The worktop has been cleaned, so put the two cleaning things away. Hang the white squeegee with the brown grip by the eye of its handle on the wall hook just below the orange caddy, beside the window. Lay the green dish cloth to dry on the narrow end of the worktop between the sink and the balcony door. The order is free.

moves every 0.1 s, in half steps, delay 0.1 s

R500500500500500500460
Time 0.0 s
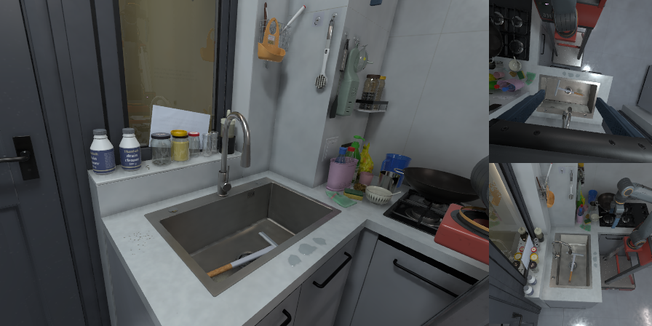C519 R564448403500600500427500432128e640430351

R506512508500504500460
R514530522500510500460
R523554536498518500500
R530572548498526500500
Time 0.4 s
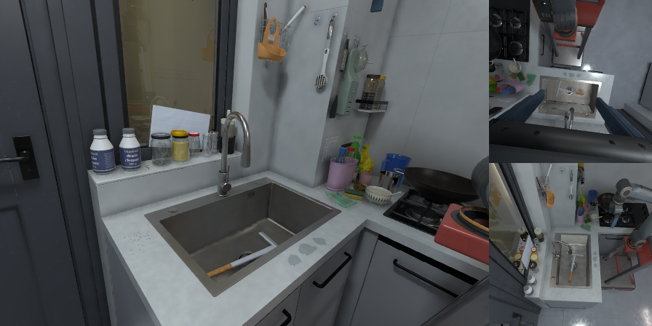C519 R566453405500600499423500436122e642430351

R537582553500530500460
R539586556500530498500
R539586556500530498500
R537586555500530500500
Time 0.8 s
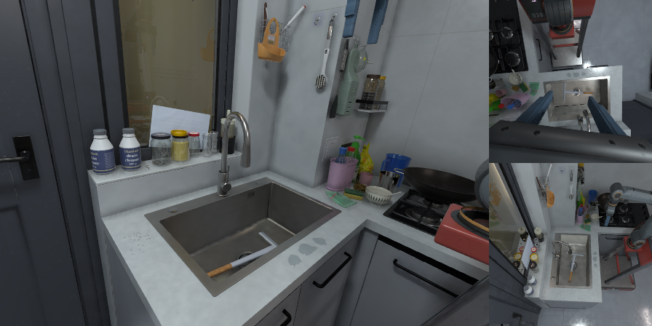C519 R574470417500600498411499454088e645430347

R539586556500530500500
R538586558500530498500
R539586556502530498500
R537586553502528500500
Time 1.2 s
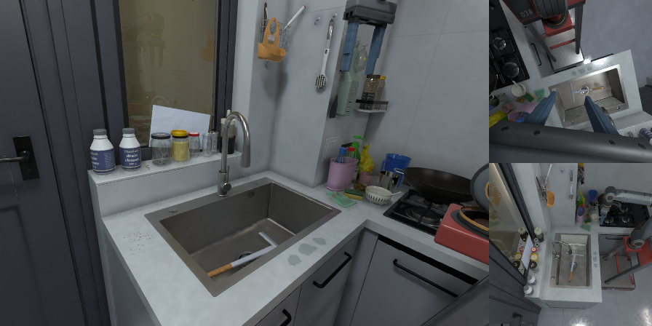C519 R582489429500600497403499474071e644430346

R537584553502528500500
R539586554502530500500
R539586554502530500500
R540586552502528500500
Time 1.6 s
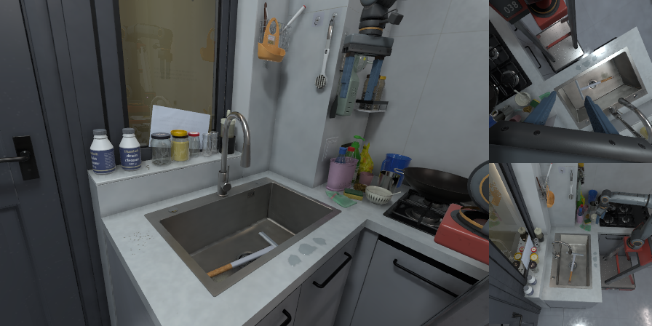C519 R589505438499600497400499493071e642430348

R539586554502528500500
R542586552502528500500
R540588552502528500500
R540588550502528500500
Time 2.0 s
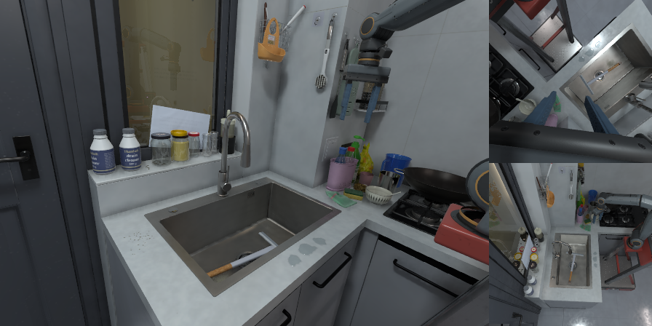C519 R599526451497600498401498516071e638430355

R540588550502528500500
R542588550502528500500
R542588548504528501500
R542588550504528501500
